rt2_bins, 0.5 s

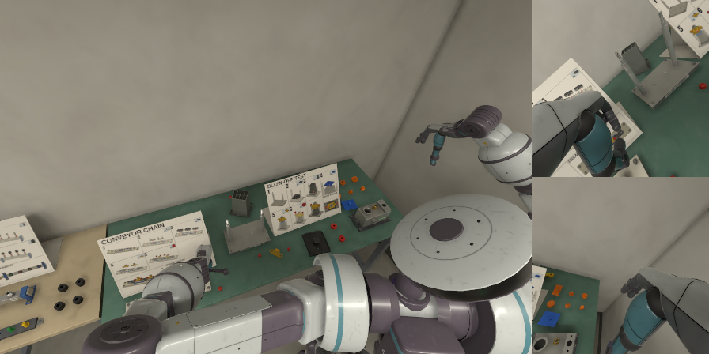R 667 -276 1340, 0 0 -100, 100 0 0, 119, tips 21 -14 152, 30 130 154, 6 130 155. L 269 648 951, 0 8 -100, -97 -24 -2, 6, tips 24 -39 133, 27 -77 135, 9 -54 93. Base. Camera -167 371 2012, 68 3 -73, 6 -100 1

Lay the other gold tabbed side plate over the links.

0 128 128 128 128 128 128 0 128 128 128 128 128 128 128 128 128 172 45 123 101 127 78 243 128 128 128 128 128 128 128 128 128 128 128 128
